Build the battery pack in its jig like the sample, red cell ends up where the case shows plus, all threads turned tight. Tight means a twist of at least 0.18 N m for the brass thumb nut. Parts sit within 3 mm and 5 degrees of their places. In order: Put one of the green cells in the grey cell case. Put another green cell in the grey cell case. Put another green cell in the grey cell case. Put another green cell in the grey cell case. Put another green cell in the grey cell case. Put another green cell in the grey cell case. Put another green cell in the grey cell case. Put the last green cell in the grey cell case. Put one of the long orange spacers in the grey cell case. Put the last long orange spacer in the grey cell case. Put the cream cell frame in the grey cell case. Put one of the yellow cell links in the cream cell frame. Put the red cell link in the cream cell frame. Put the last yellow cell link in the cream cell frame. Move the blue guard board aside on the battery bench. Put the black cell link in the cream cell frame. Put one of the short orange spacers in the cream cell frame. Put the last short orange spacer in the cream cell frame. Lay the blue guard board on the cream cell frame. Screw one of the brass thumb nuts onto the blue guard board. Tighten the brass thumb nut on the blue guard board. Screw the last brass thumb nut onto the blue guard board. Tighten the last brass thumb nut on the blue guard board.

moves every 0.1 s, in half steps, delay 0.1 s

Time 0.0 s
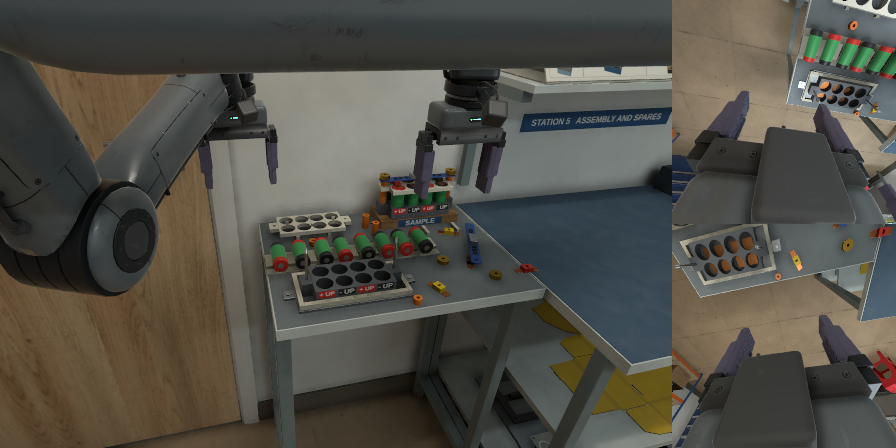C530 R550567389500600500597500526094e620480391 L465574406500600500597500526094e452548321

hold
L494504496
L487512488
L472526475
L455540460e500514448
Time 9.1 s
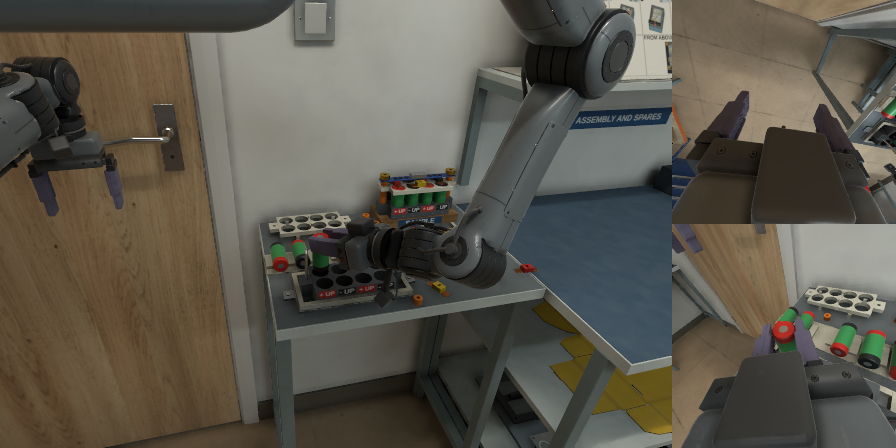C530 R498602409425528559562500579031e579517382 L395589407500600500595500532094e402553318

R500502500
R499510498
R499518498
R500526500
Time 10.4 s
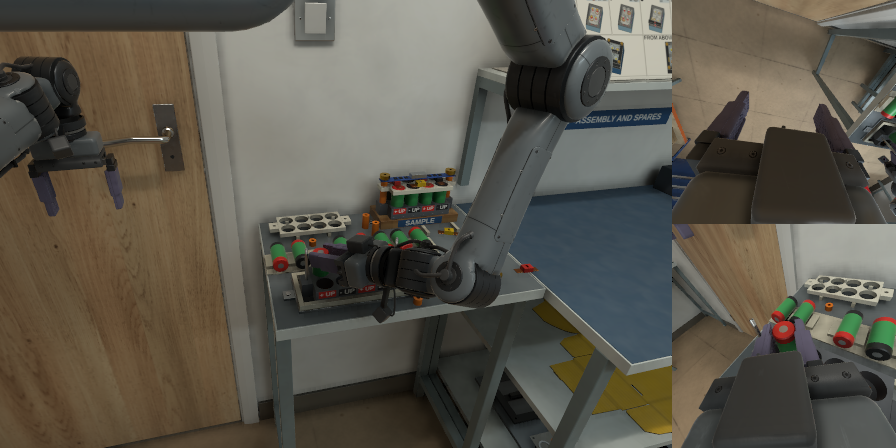C530 R498611408424527560562500579031e573523380 L395589407500600500595500532094e402553318

hold
hold
hold
R505488496
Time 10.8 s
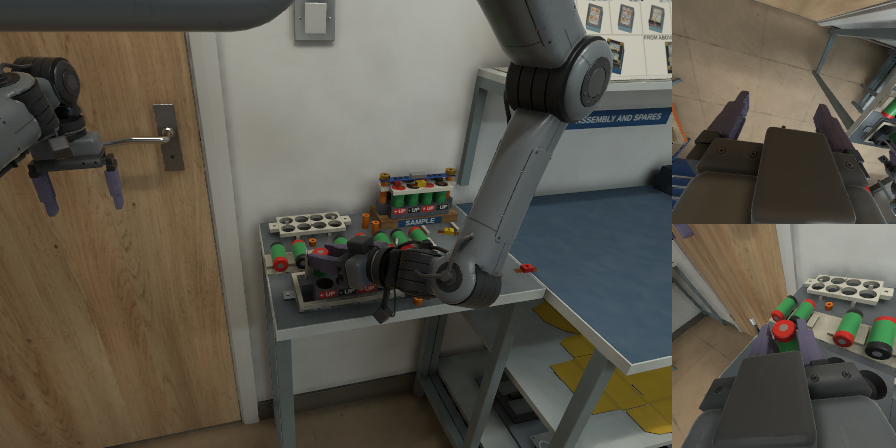C530 R498611408424527560562500579037e573523380 L395589407500600500595500532094e402553318

R512476492499500498500
R523468492496502495500
R527466497491504492500
R528474514482508485500
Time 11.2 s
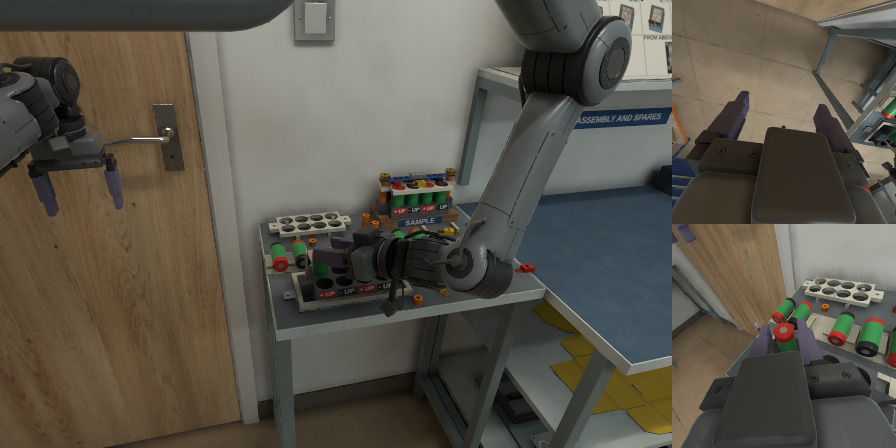C530 R502605407427532560563501577037e580515382 L395589407500600500595500532094e402553318

R532484531473514477500
R535494547466518469500
R536504555460520463500
R536506557456520462500
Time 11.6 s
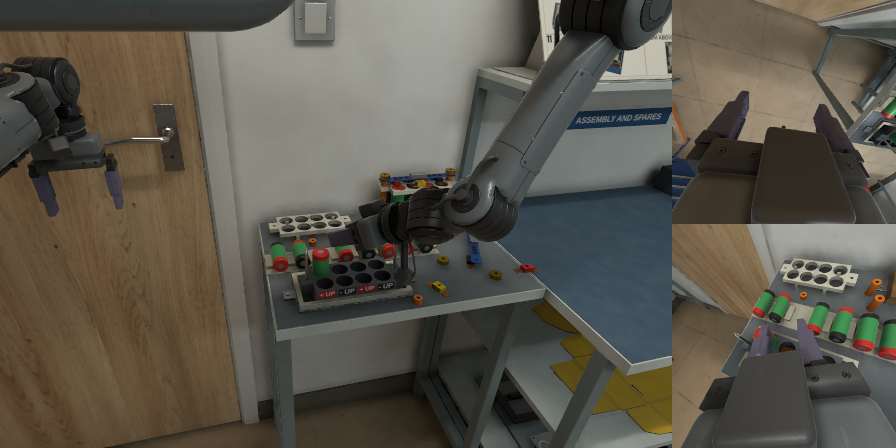C530 R510603417445562557574503568037e588498385 L395589407500600500595500532094e402553318

R536508555454520465500
R536512551455518467500e499454528
R535514547456518469500
R535516547456518471500
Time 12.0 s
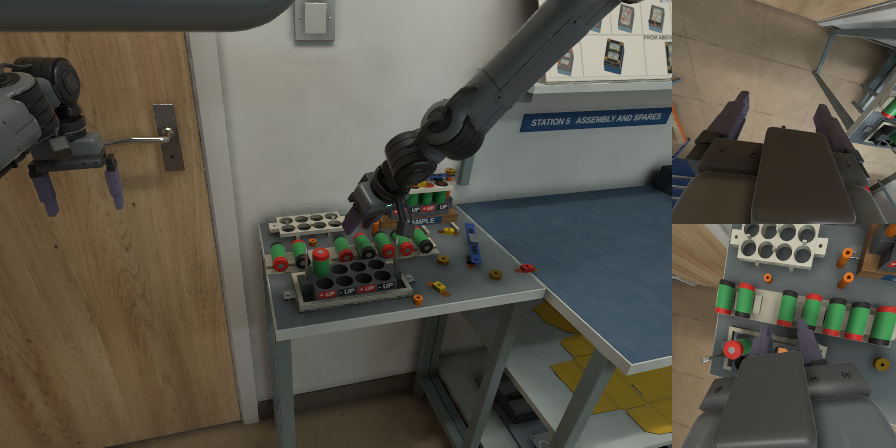C530 R518605428471588537584504555037e589487390 L395589407500600500595500532094e402553318

R537520547452518472500
R535524547451520472500
R536526549447522474500
R533526548445522474500
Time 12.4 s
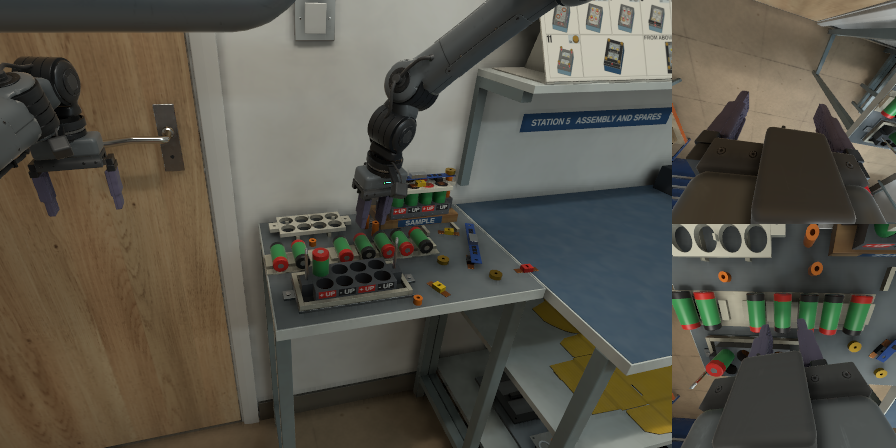C530 R526610439494600505592503540037e577491404 L395589407500600500595500532094e402553318

R529526541450520477500e385532585
R519528532458518481500e380524575
R511528521475512487500
R504524511489504493500
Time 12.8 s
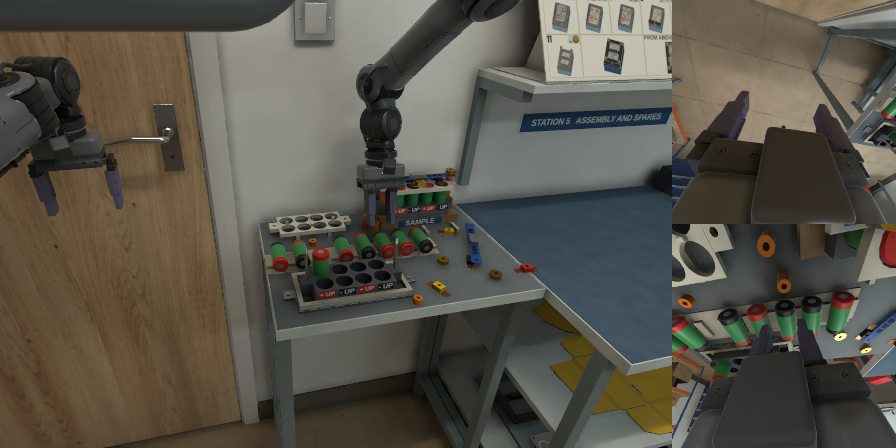C530 R531615447506597476596500527037e555497419 L395589407500600500595500532094e402553318

R504516499495500497500
hold
hold
hold
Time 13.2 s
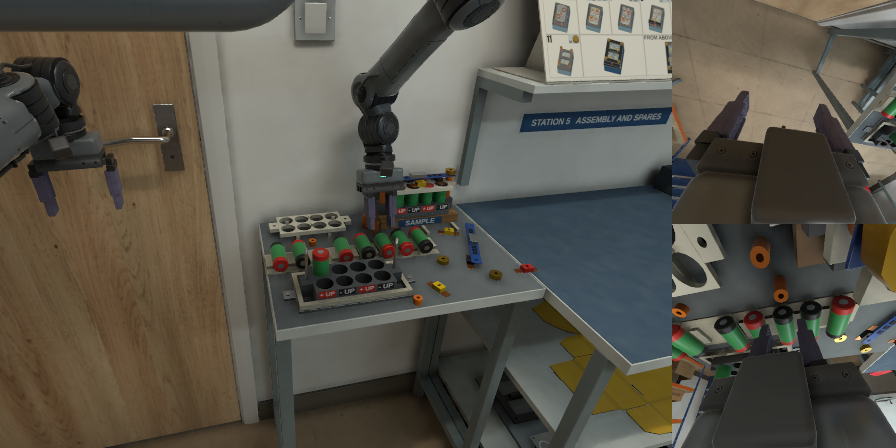C530 R531617447508596473596500527037e552499420 L395589407500600500595500532094e402553318

R500512500500502500500
R500522500
R500528500
R500530500
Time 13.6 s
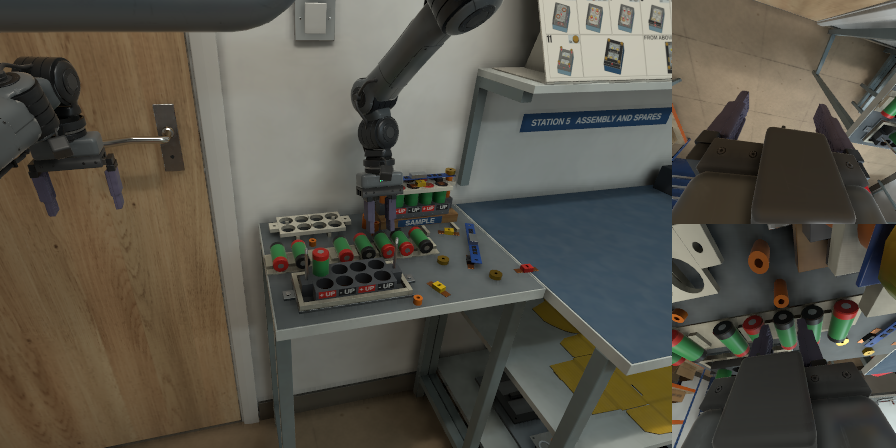C530 R531621447507596473597500526037e549501419 L395589407500600500595500532094e402553318

R500524500
R502520499
R500510500
hold
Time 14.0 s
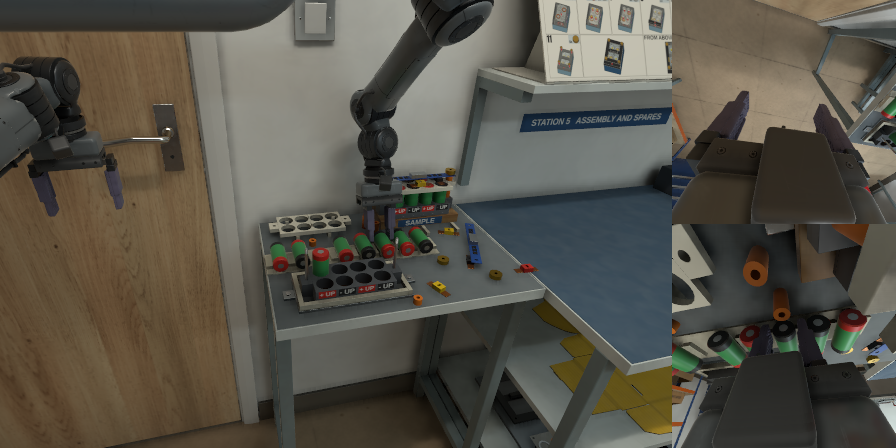C530 R531625447507596473597500526037e546505419 L395589407500600500595500532094e402553318

R500500500
R500500500500502500463
hold
hold
hold
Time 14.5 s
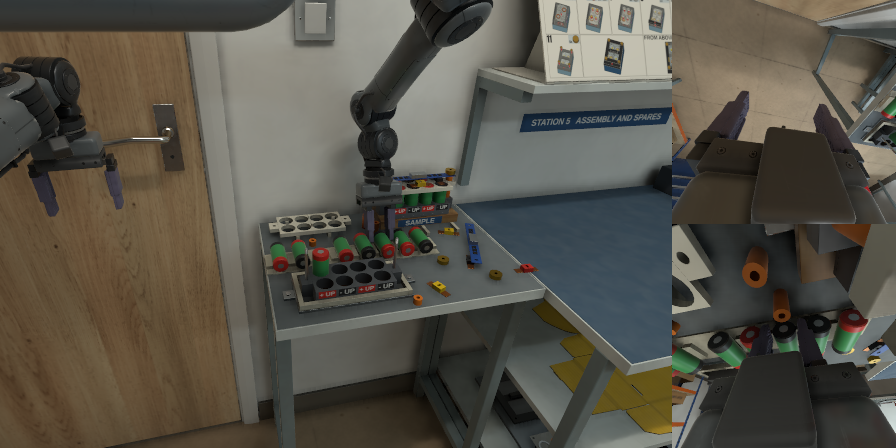C530 R531625447507596473597500525037e546505419 L395589407500600500595500532094e402553318

hold
hold
hold
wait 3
R499484496505498503500
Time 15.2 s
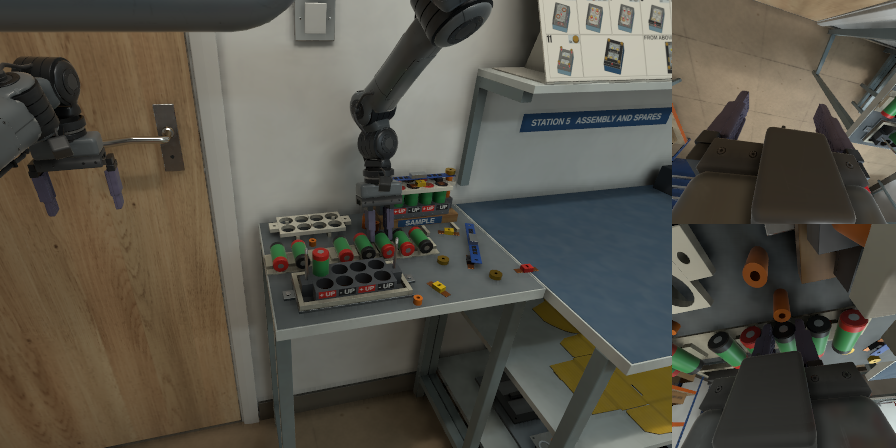C530 R531625447507596473597500525031e546505419 L395589407500600500595500532094e402553318

R495466491510494505500
R492460484520488510500
R483460474531482517500e612468443
R478456467539480521500e618470424
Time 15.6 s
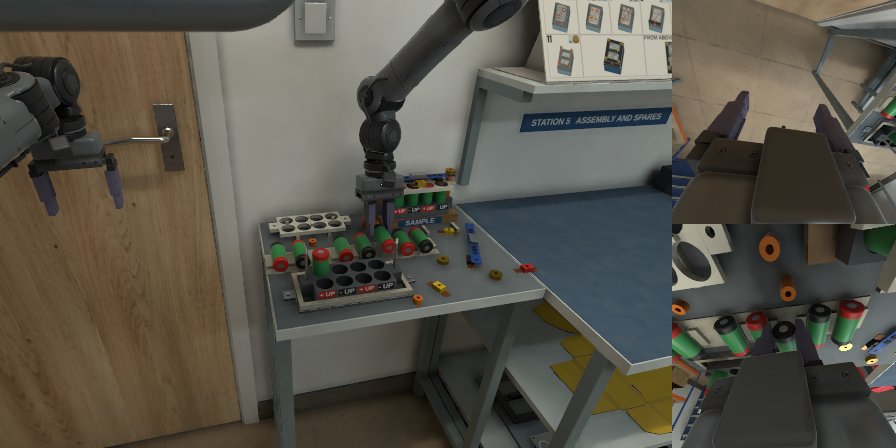C530 R529618444501599489594502534031e565497412 L395589407500600500595500532094e402553318

R476450466546476523500
R470448462549474528500
R468452456548474530500
R467460454547474533500
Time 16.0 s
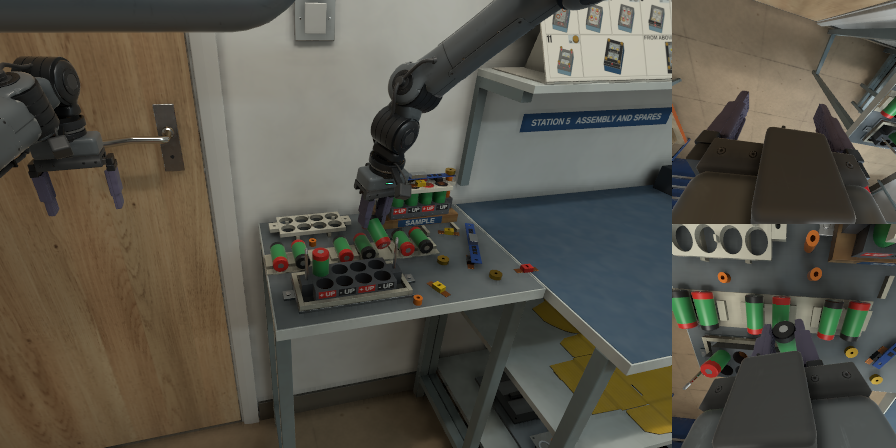C530 R523607435481595524585504552031e586488394 L395589407500600500595500532094e402553318

R466466455546474535500
R466472455546474537500
R468480454544474538500
R469486451543472540500
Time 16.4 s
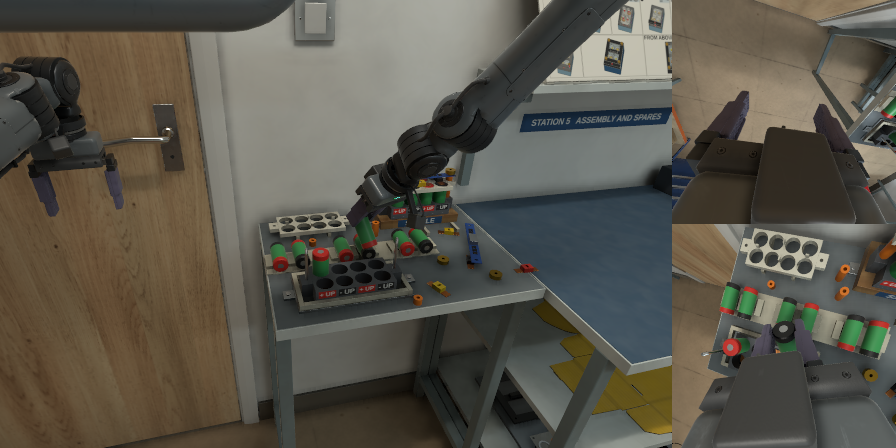C530 R516600425451574546572505569031e592487384 L395589407500600500595500532094e402553318

R468492450542472543500
R469498447538474542500
R472502448534474539500
R477508457530480532500e461580498
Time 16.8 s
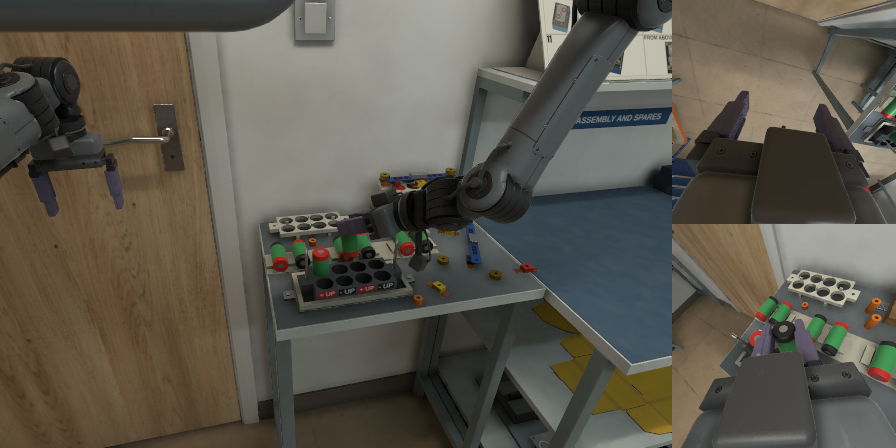C530 R509599414423539550555503583031e588501383 L395589407500600500595500532094e402553318

R487516475517488520500
R493518492507494508500
R499510498
hold
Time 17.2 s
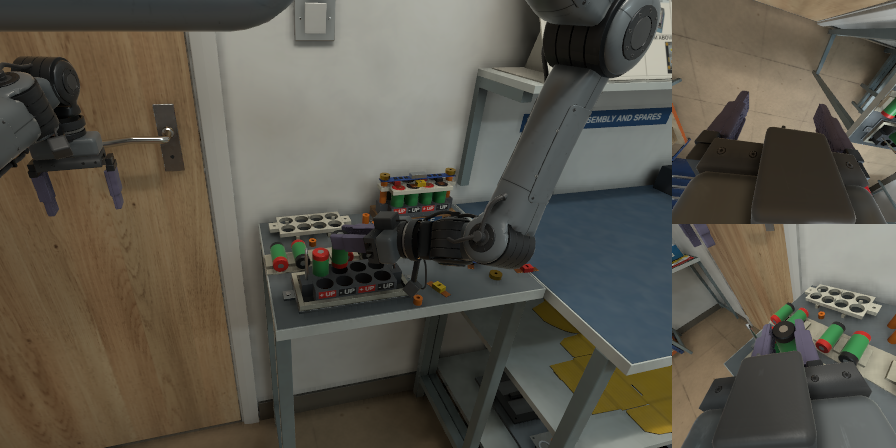C530 R507602411417527548550500587031e583510382 L395589407500600500595500532094e402553318

hold
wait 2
R503500501
hold
hold
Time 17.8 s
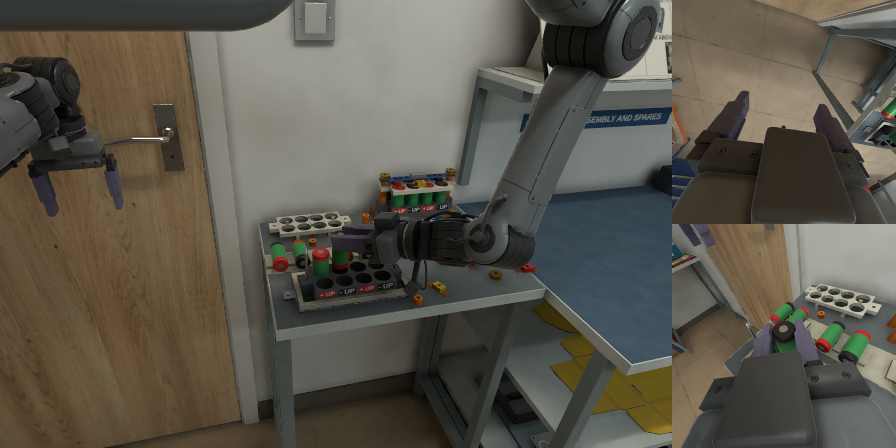C530 R508602411417528548550500587031e583510383 L395589407500600500595500532094e402553318

hold
R500510500
R500520500
R499526498
R499530498
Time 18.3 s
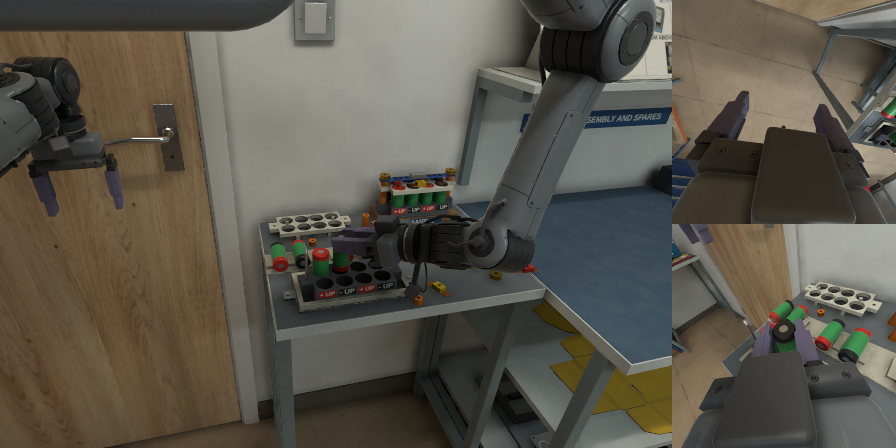C530 R508605411417528548550500587031e581514382 L395589407500600500595500532094e402553318

R500528500
R500522500
R500512500
hold
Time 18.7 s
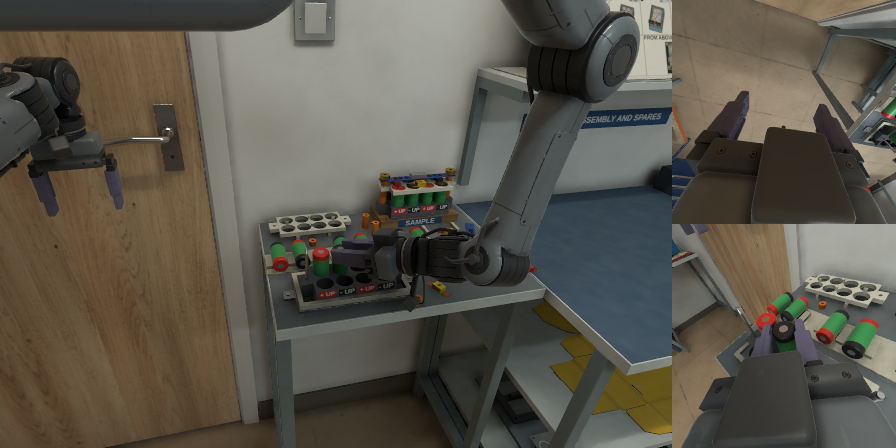C530 R507611411417528548550500587031e578518380 L395589407500600500595500532094e402553318

hold
R500502500500500500510
R500502500500500500506
hold
R500502500
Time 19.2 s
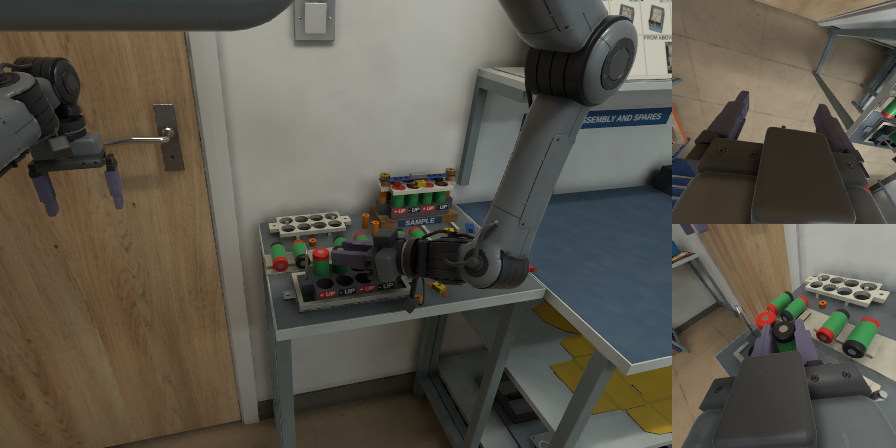C530 R508611411417527548550501587041e578518380 L395589407500600500595500532094e402553318

hold
hold
hold
hold
R507488496
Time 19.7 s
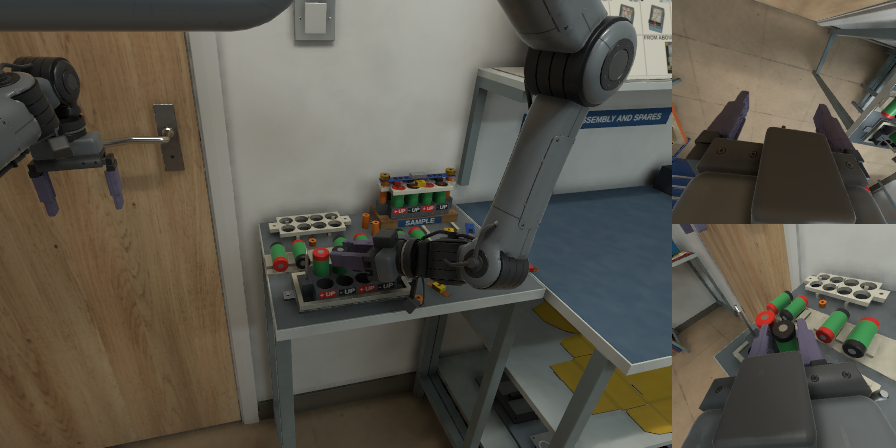C530 R507611411417527548550501587037e578518380 L395589407500600500595500532094e402553318

R515476493499502498500
R521468495496504495500
R523464501493506492500
R520472516485510482500
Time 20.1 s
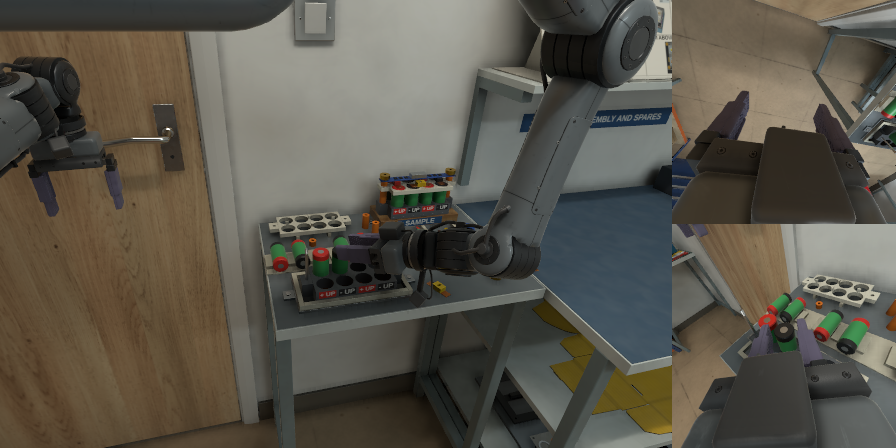C530 R512604410419532550553501585037e584509381 L395589407500600500595500532094e402553318

R517486530476516472500
R513496544469522464500
R510504549463526460500
R510506549459526459500
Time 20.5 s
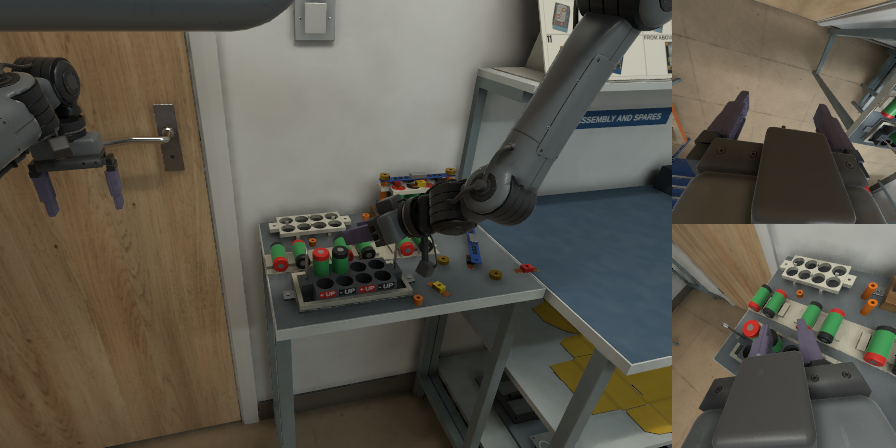C530 R515603419440562550567504574037e591493384 L395589407500600500595500532094e402553318

R512508547457526460500
R512512547456524462500e488478534
R511516545456524462500e471492556
R511520545452524465500e450506576
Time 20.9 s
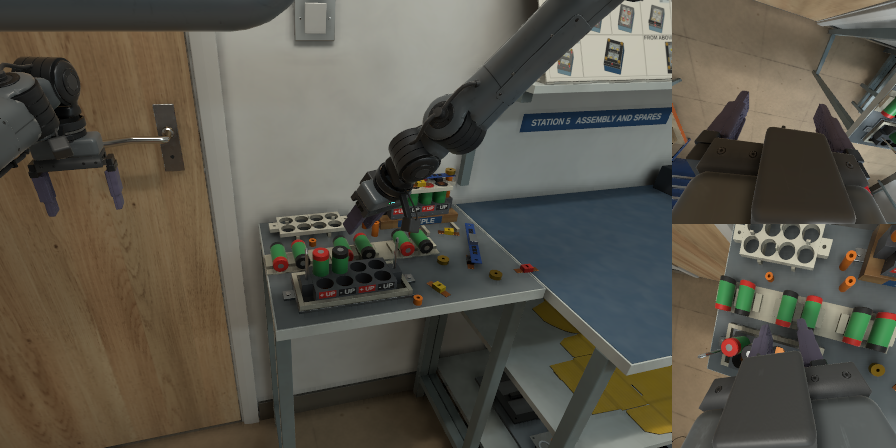C530 R517606429470589534581505559037e588487391 L395589407500600500595500532094e402553318

R513522544450526466500e432518586
R513524544447528469500e414526590
R510526541446528472500e395534590
R507528538446526472500e378532588
